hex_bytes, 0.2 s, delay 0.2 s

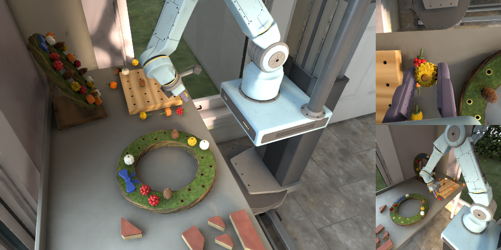R -9 602 766, 44 87 23, 46 0 -89, 28. Base. Camera 724, 0 69 72, 100 0 0

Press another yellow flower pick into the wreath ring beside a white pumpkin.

774A957C4854819764FFF800800800
